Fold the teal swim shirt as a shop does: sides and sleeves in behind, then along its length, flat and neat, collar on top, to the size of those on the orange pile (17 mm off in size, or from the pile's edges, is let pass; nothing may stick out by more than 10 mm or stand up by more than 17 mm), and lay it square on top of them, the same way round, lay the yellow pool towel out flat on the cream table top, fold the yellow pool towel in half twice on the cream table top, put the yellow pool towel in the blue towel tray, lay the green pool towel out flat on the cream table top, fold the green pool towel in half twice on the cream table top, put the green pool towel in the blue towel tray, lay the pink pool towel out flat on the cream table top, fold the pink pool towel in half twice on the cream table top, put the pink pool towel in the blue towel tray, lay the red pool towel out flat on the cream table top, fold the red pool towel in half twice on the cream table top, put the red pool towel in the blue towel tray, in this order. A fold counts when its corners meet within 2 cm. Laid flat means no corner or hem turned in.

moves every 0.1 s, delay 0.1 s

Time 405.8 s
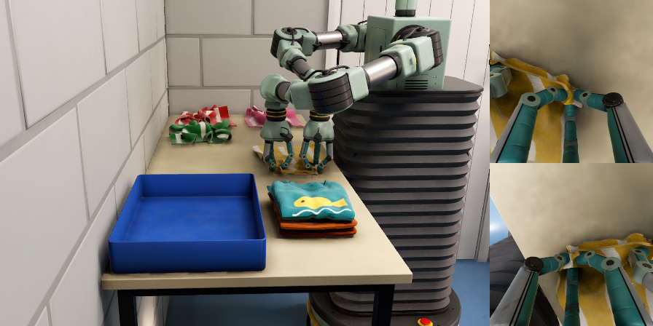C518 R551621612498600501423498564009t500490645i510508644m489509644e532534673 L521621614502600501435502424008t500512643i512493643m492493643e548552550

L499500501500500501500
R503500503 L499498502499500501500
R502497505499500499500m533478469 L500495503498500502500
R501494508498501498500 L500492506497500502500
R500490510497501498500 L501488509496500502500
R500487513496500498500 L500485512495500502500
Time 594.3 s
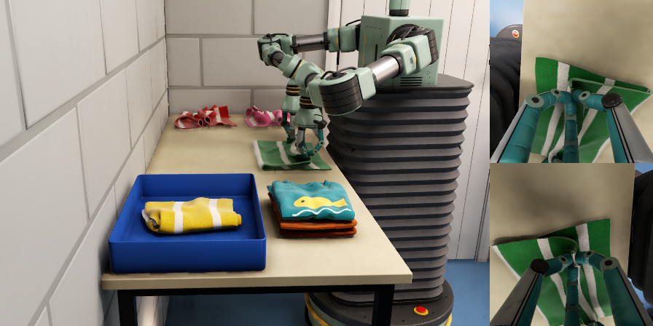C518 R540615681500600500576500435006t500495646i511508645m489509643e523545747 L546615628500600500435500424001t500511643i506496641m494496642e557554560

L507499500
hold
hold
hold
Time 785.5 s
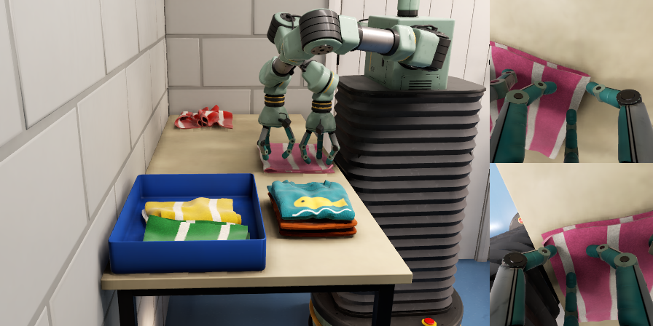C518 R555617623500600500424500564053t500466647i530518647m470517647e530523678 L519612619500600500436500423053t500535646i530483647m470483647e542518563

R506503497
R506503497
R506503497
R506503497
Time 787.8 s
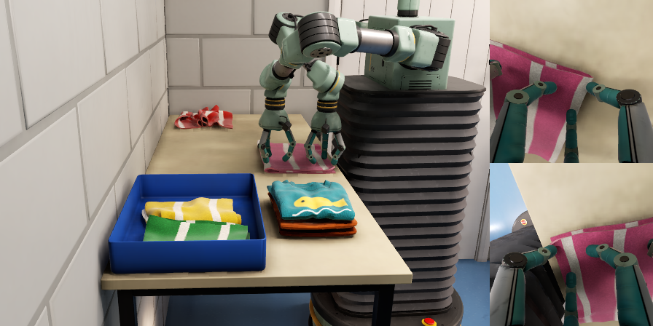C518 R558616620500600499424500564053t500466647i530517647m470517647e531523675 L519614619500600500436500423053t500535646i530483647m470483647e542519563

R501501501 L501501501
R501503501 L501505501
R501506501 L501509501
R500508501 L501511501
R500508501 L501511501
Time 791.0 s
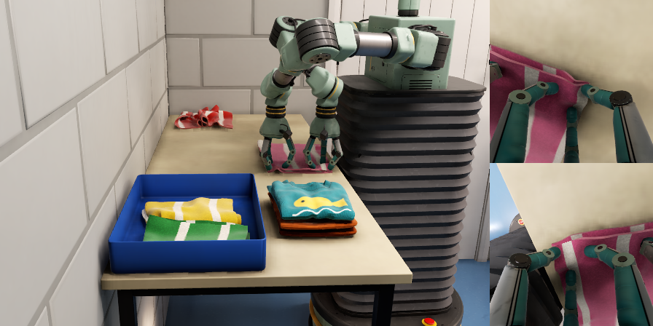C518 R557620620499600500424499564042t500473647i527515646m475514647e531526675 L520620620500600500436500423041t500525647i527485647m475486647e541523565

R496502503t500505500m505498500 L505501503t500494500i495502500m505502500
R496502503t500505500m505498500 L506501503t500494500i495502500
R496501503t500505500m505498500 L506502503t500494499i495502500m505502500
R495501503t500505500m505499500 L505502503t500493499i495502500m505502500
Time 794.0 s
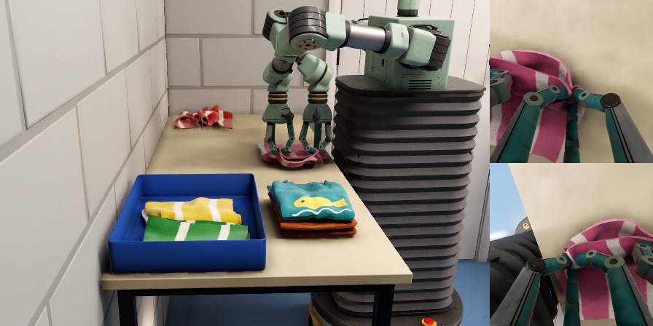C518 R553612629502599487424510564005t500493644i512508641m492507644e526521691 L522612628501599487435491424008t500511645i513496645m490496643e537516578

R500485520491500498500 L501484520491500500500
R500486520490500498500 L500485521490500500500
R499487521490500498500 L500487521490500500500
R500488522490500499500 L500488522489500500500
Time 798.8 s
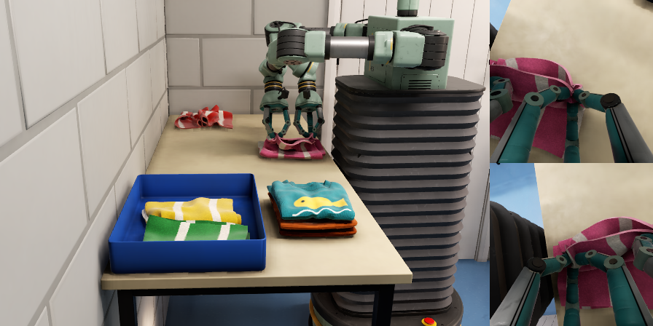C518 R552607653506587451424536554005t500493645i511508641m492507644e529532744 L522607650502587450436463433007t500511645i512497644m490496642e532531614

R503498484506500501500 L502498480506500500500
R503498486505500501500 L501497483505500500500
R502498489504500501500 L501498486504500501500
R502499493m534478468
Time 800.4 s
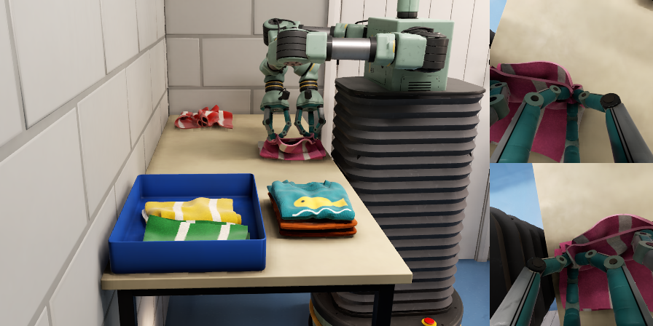C518 R552606651506588453424534556005t500493645i511508641m492507644e527529739 L522606647501588453435465432007t500511645i512497644m490496643e532531608

R500501517492500499500 L500500520492500500500
R500503517491500499500 L500503519492500500500
R500505516492500499500 L500505518492500500500
R501507514492500499500 L500507516492500500500
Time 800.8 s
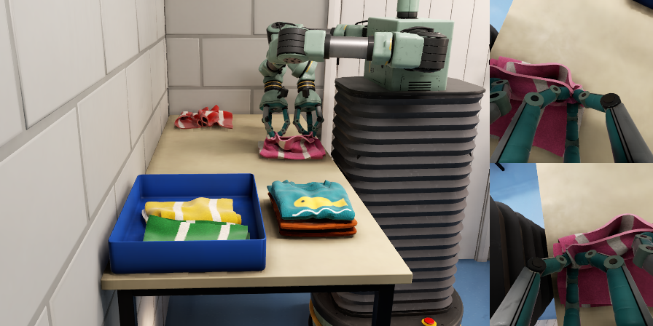C518 R552607657507584445425540552005t500493645i511507641m492507644e532533751 L521607653502584445435459436006t500511645i512497644m490496642e533531620

R501507512493500499500 L500507514493500500500
R501507509494500499500 L500507511494500500500
R501506507495500499500 L500506508495501500500
R501504504 L501504505
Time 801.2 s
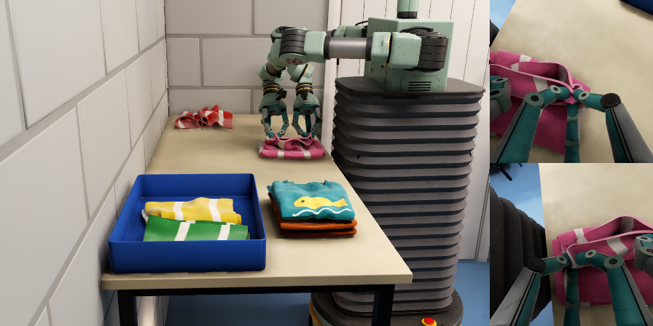C518 R552609661508579439425545549005t500493645i511507641m492507644e537538760 L521609658502579439435454439006t500511645i512497644m491497642e536533631

hold
hold
hold
R503500499t500529478i476485481m533478468 L500499499i465516469m532517472
R504500500t500518487i484490489m523484481 L498500499t500482487i475511480m523511483
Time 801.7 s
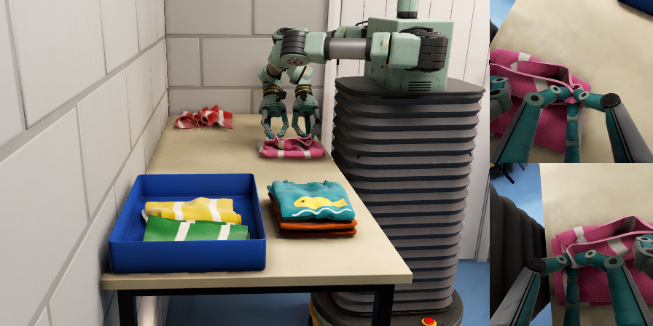C518 R552610661508578438425546548005t500493645i511507641m492507644e539539763 L521610659501578437435453440006t500511645i512497644m491497642e537534634

R505500500t500495498i501500501m501497497 L497500499t500503498i496499496m502499499
R505500500t500478501i514507505m483507502 L496500498t500518502i513489502m485489504
R506500499t500476502i516509506m480510503 L496500498t500520502i515487502m482487504
R505500499t500478502i516510505m479511503 L496500498t500520502i517487503m481486504
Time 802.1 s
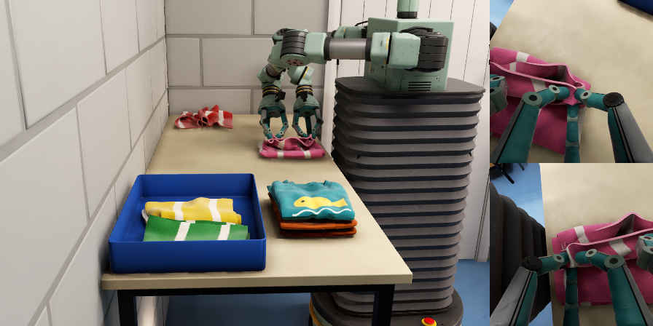C518 R552610662508578438426546548013t500486644i515508643m489507644e539540763 L520610659501578437435453441013t500516644i514495644m488495643e537534634

R504500499t500492501i507505502m490506502 Lt500508501i509494502m490494502
Rt500499500i501501500m498501500 Lt500501501i502499501m497499501
Rt500502500 Lt500498500i499501500m501501500
Lt500498500
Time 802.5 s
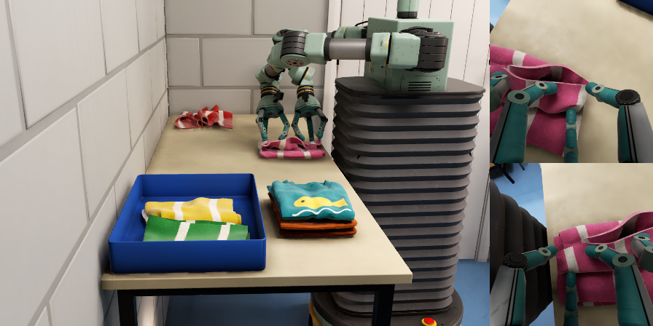C518 R553611662508578438426546548049t500468647i528516647m472516647e539541763 L519611658501578437435453441049t500532647i528484647m472483647e537534635

Rt500501500 L501499499m501501500
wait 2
R501493501502501500500 L501495499501500500500
R501486504505502500500e497481498 L500491499502500500500
R501479506507502500500 L500486499503500500500
R501476508508503499500 L500484498504500499500
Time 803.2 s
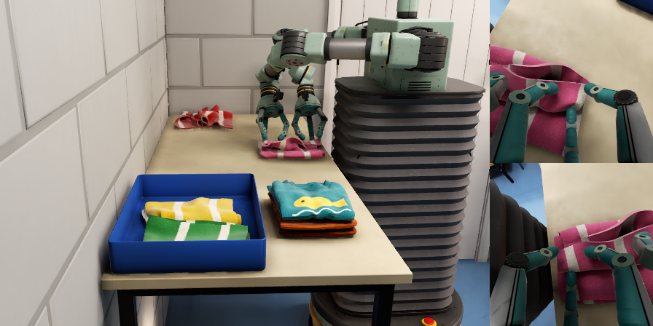C518 R553609662508579439426546549047t500469647i527516647m473515646e539539763 L519610659501578438435454440047t500531647i527484647m473484647e537534634

R501478509508504499500 L500482498505501499500
R500482509508505498500 L500482498505501499500
R500485510508506498500 L500484499505501499500
R500488510508507497500 L501487499505501499500
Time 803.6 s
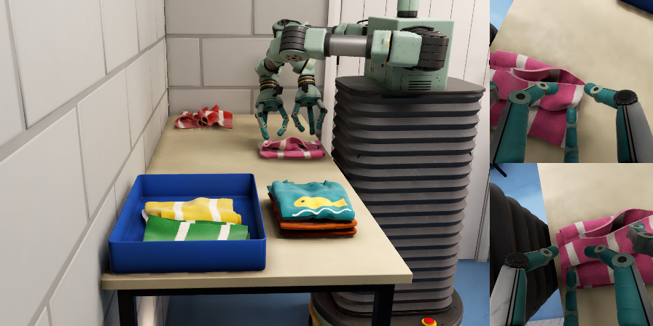C518 R553603665506584445429542556047t500469647i527516647m473515646e538530762 L518605658502581441434457439047t500531647i527484647m473485647e536530631

R500488511508508497500 L501490498505502498500
R499489511508509496500 L501491497504503498500
R498489511508511495500 L502493496504503497500
R497489511508512495500e503482501 L502493496504504497500
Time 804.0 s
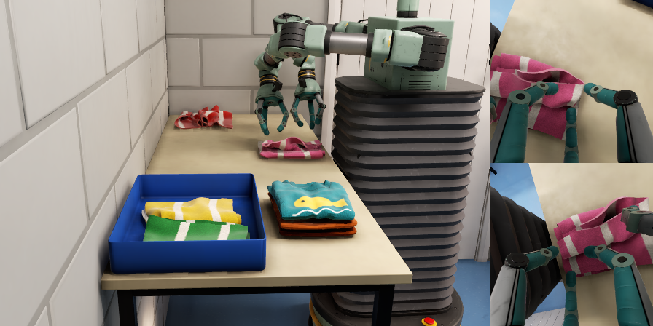C518 R553599669505588452435539565047t500469647i527516647m473515646e539525762 L518602658502584446432461438047t500531647i527484647m473485647e535527627

R497489512508514495500 L503493495505505497500
R498490512508514495500 L503493494505506497500
R499492509506511496500
R500495504
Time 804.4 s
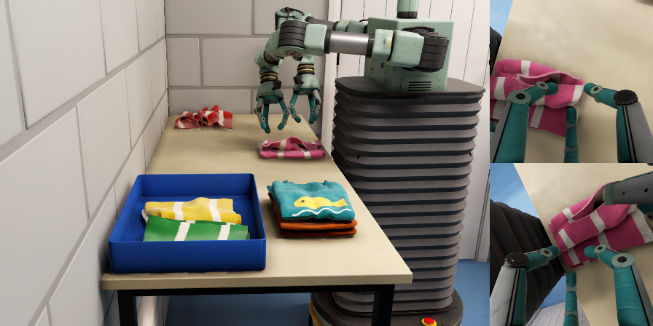C518 R551597674504591459448537577047t500469647i527516647m473515646e540520763 L518600657502586450428467440047t500531647i527484647m473485647e534526622

hold
hold
L502499499
hold
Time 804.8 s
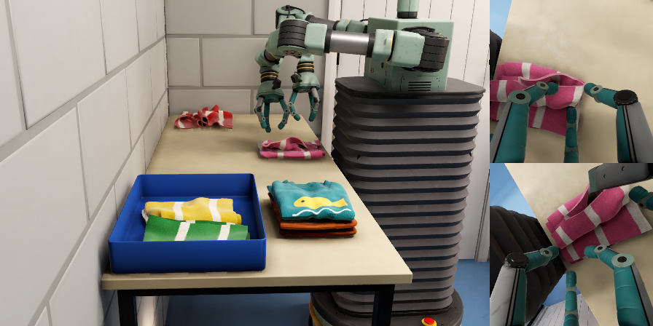C518 R551596675504592462453535581047t500469647i527516647m473515646e540518763 L519600657502587451426468441047t500531647i527484647m473485647e534525621

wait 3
R500497504503505498500t500502499i497498499m503499499 L502497497502502498500t500508500i507496500m493496500
R499494508505511496500t500508497i489494496m510494496 L503496494503505497500t500517500i514492500m486492500
R498492511507517495500t500503499i496497499m504498499 L504494491504508496500t500524500i521488500m479488500
R498491512508520494500t500509498i489493496m511494497 L506494489505509496500t500527500i524486500m476486500
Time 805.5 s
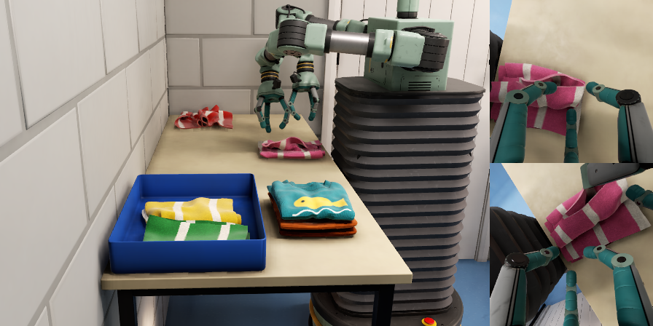C518 R551595676504593463457534583041t500471646i524514646m476514645e540518763 L519599656503588452424470442059t500538647i532481647m468482647e533525619

R497492513508521494500t500496502i505503502m495503502 L506494488505510495500t500520500i519489500m481489500
R497493513507522493500t500496502m495503502 L507495488505510495500
R496493513507523493500 L507496488505511495500m495497499
R496494513507523493500e504493503 L507496487505511495500
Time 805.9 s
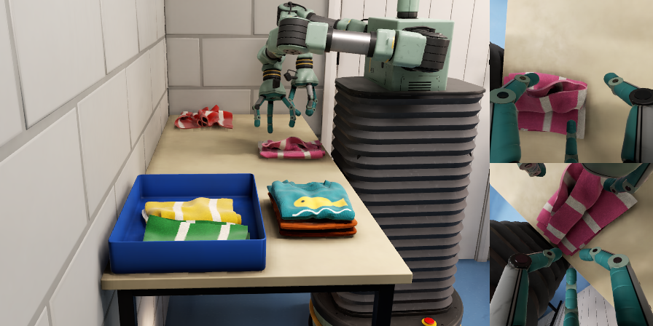C518 R549593681503595470479529593036t500473646i522513645m478513645e542515764 L520598653502590456417477449113t500565647i556468647m444468647e533524613

R495494513507523494500e504493503 L507496487505512495500
R496495513506523494500e506493506 L507496486504512495500
R496495513505523495500e507498508 L508497486504512495500
R496496513504523496500e507500508 L508497487504512495500
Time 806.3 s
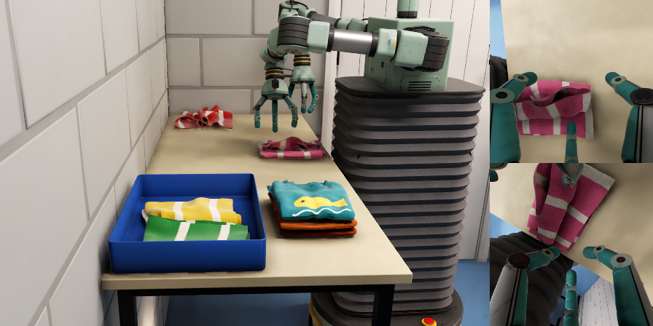C518 R548591685503597476505523597043t500471647i525515646m475515646e543513765 L522597649502592461410484459116t500566647i557467647m443467647e532522606

R497496513504523496500 L508497488504512495500
R497496513504523497500 L508498488504512496500
R497496513504522497500 L507498489504512496500
R497496513504522497500 L507499489504511496500
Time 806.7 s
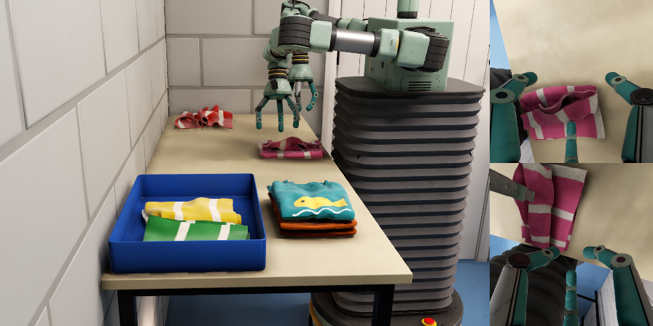C518 R546591690502598480531519593043t500471647i525515646m475515646e546513769 L524597646502593464405491471116t500566647i557467647m443467647e532522600

R497497512504522497500 L507499490503511496500
R497497512504523497500 L508499491503511496500
R497497512504522497500 L508499491503511497500
R497497512504522497500 L508500491504511497500
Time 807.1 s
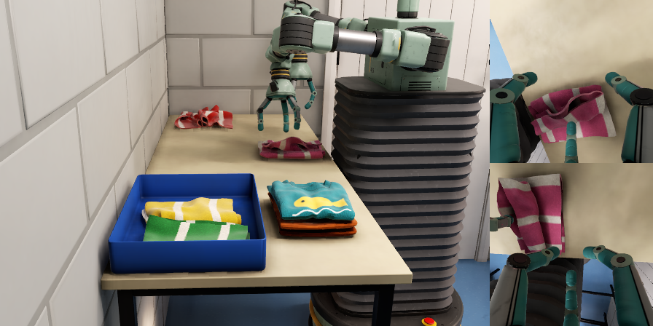C518 R545590694501599483553513584043t500471647i525515646m475515646e548513771 L526597643502595468402496482116t500566647i557467647m443467647e533521595

R497497511504522497500 L508500490504511497500
R497497511504522498500 L508501490504511496500
R497497510503522498500e505498504 L508501491503511496500
R498497510503521498500 L508501492503510497500
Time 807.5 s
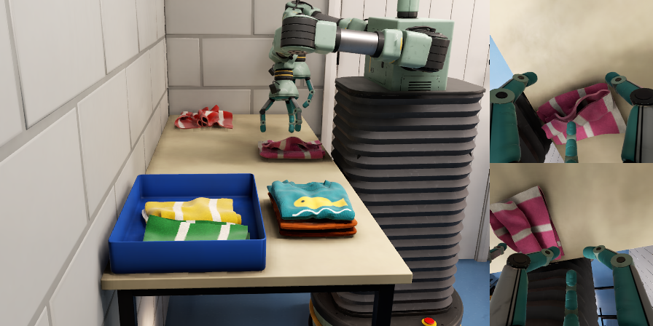C518 R544589698501599487572508569043t500471647i525515646m475515646e550514773 L529597640502596471400500495116t500566647i557467647m443467647e533521590

R498497510503521498500 L509501492503510497500
R498497510504521498500 L508501492503510497500
R498498509504520498500 L508502492503510497500
R498498509503520499500 L508502492503510498500
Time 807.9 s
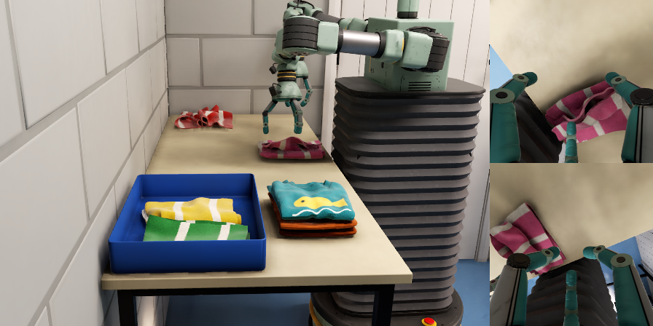C518 R542589702501600490586504550043t500471647i525515646m475515646e551513775 L531598638502597474400504506116t500566647i557467647m443467647e534522585

R498498508503519499500 L508502492503510498500
R498498508503519499500 L508502493503510498500
R498498508503518499500 L508503493502509498500
R498498507503518499500 L508503493502509498500e502507489
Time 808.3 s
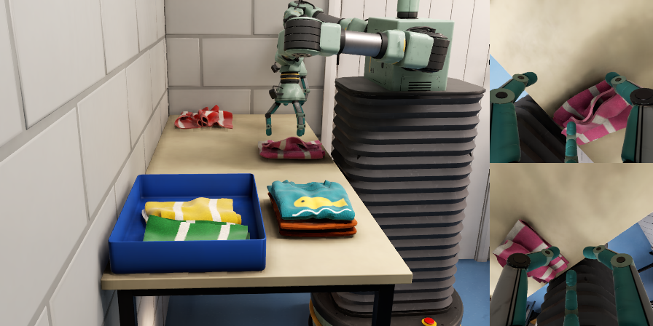C518 R541589705500600493595502531043t500471647i525515646m475515646e552513776 L533599636502597477402506517116t500566647i557467647m443467647e535522582

R499498506503517499500 L508503494502508498500
R499498506502516499500 L508503494502508498500
R499498505502515500500 L507503494502508498500
R499498505502514500500 L506502495502508499500
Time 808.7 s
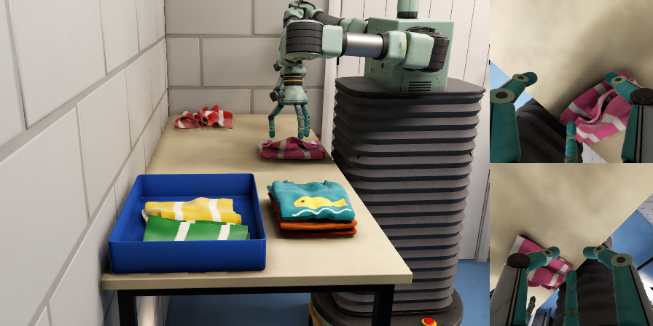C518 R541588707501600496599500512043t500471647i525515646m475515646e553514777 L535600634502598479404508527116t500566647i557467647m443467647e536524579

R500498505502513500500 L506502495502507499500
R500499504502513500500 L506502495502506499500
R500499504502512500500 L506502495502506499500
R499499503502511500500 L505502496501505499500
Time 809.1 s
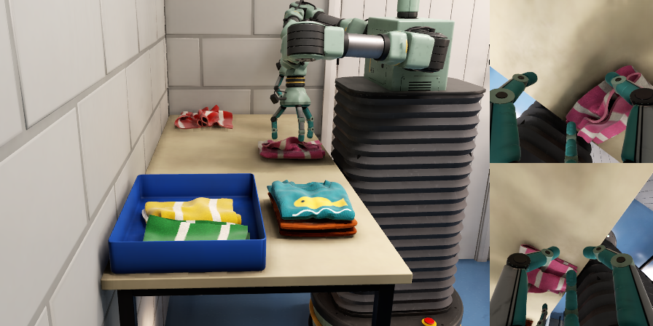C518 R540588709501600498600499497043t500471647i525515646m475515646e554514777 L537601633502598481406508534116t500566647i557467647m443467647e536525576

R499498503502509500500 L505502497501505499500
R500498502501508500500e500497499 L504502497501504500500
L503501498501503500500
R501499500
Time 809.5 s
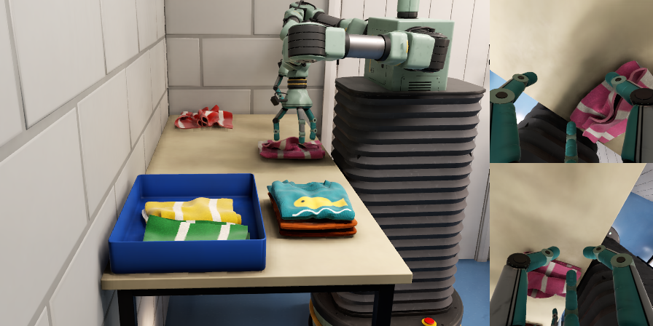C518 R540588711501600500599499485043t500471647i525515646m475515646e554514778 L538602632502598482409509540116t500566647i557467647m443467647e537525575

L502499499
hold
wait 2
L501501499
L501504499
